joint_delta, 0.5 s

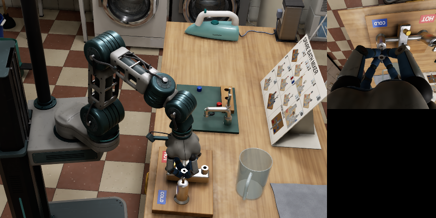R joints 49 -3 -1 113 -9 64 -67, 413 -342 162, 9 0 -100, 87 48 8, 16, tips 0 -17 157, 17 0 157, 0 18 158, -18 0 157. Torso joints 580. Base. Camera 187 -1316 1221, 12 77 -63, 99 -13 3

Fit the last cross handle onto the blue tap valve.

R498498497515506486498485t500509496i486501493m500483492r515501493 B500500500
